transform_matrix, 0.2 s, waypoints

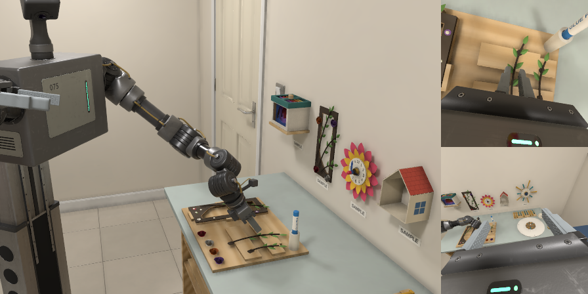R 420 -404 605, 84 51 -19, 54 -83 15, 110. L 661 214 60, 46 33 -82, 58 -81 0, 17. Base. Camera 951 -980 770, -31 89 -33, 94 33 0
right matrix: 0.077 0.542 0.837 0.420 0.229 -0.827 0.514 -0.404 0.970 0.152 -0.188 0.605; gripper: 0.110
left matrix: 0.670 0.582 0.461 0.661 0.480 -0.813 0.329 0.214 0.566 0.000 -0.824 0.060; gripper: 0.017
base: 0.000 0.000 0.000

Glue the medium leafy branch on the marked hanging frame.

right matrix: 0.077 0.542 0.837 0.420 0.229 -0.827 0.514 -0.404 0.970 0.151 -0.188 0.605
left matrix: 0.671 0.580 0.461 0.661 0.479 -0.814 0.327 0.214 0.566 0.001 -0.825 0.060
